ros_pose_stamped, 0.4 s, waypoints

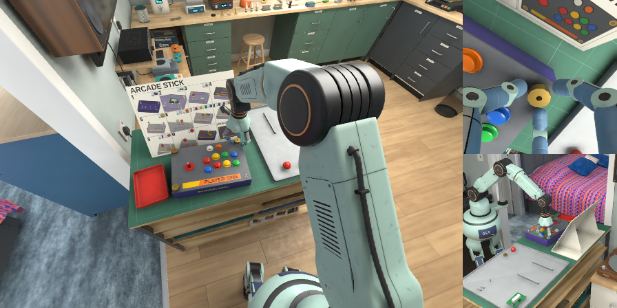R 519 255 78, 0 0 -100, 37 -93 0, 34, tips 0 -25 147, 22 12 146, -22 13 146. Base. Camera 43 219 673, 56 7 -83, 13 -99 0
pose: {position: {x: 0.5191, y: 0.2553, z: 0.0780}, orientation: {x: 0.982, y: 0.188, z: -0.001, w: 0.001}}
gripper: {position: 0.0341}
thumb: {thumb_x: 0.0000, thumb_y: -0.0250, thumb_z: 0.1466}
index: {index_x: 0.0217, index_y: 0.0122, index_z: 0.1462}
middle: {middle_x: -0.0218, middle_y: 0.0126, middle_z: 0.1463}
base: {forward: 0.0000, left: 0.0000, turn_left: 0.000}

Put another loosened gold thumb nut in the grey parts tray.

pose: {position: {x: 0.5191, y: 0.2553, z: 0.0780}, orientation: {x: 0.956, y: -0.292, z: -0.002, w: 0.000}}
gripper: {position: 0.0250}
thumb: {thumb_x: 0.0000, thumb_y: -0.0200, thumb_z: 0.1466}
index: {index_x: 0.0177, index_y: 0.0102, index_z: 0.1462}
middle: {middle_x: -0.0178, middle_y: 0.0106, middle_z: 0.1463}
